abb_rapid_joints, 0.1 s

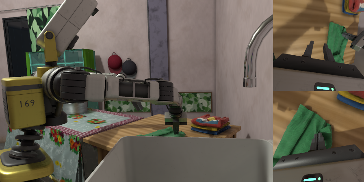R joints 81 15 -102 54 -85 45 -8, 637 -54 32, 34 33 -88, 71 -70 1, 2. L joints 90 46 -94 89 90 -58 -140, 569 177 138, 35 -32 -88, -11 -95 30, 33. Torso joints 308. Base. Camera -187 -873 400, 57 81 -12, 81 -58 -5
T_ROB_R: MoveAbsJ [81.4,15.3,-101.6,53.7,-85.1,45.4,-8.1], vmax, fine, tool0;
T_ROB_R: g_MoveTo 2.0;
T_ROB_L: MoveAbsJ [90.1,46.1,-94.0,88.8,89.6,-57.7,-140.3], vmax, fine, tool0;
T_ROB_L: g_MoveTo 33.4;
Set_torso [308.4];
Set_base [0.0,0.0,0.0];

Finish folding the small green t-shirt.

T_ROB_R: MoveAbsJ [82.0,15.6,-101.4,54.1,-84.9,46.0,-8.1], vmax, fine, tool0;
T_ROB_R: g_MoveTo 0.0;
